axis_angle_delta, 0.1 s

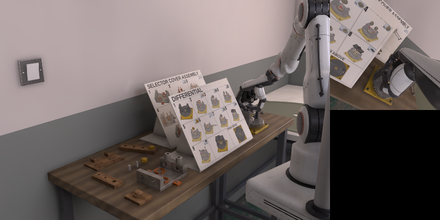R 573 -289 961, 8 2 -100, 97 24 8, 5, tips 22 48 154, 29 85 157, 9 63 99, -14 58 88, -31 58 79. Base. Camera -458 970 1457, 77 -57 -29, -60 -80 -2

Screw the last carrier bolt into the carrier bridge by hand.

position: 0.0 0.0 0.0; gripper: 0.0; thumb: -1.2 0.7 0.0; index: 1.1 -0.6 0.0; middle: 0.0 0.0 0.0; ring: 0.0 0.0 -0.1; little: 0.0 0.0 0.0
base: 0.0 0.0 0.0
